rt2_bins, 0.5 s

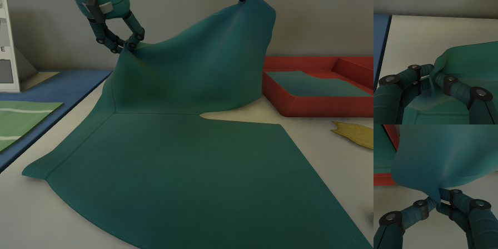R 614 -126 1050, 64 -1 -76, 2 100 0, 0, tips 0 -6 142, 12 8 145, -12 7 144. L 602 144 944, 61 -3 -80, -4 -100 1, 0, tips 0 6 141, 12 -10 145, -12 -10 145. Base. Head 0 38. Camera 193 0 1023, 79 0 -62, 0 -100 0

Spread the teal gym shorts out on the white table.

0 128 128 131 128 128 128 255 128 128 128 128 128 128 128 128 128 128 128 131 128 128 128 255 128 128 128 128 128 128 128 128 128 128 128 128 128 128
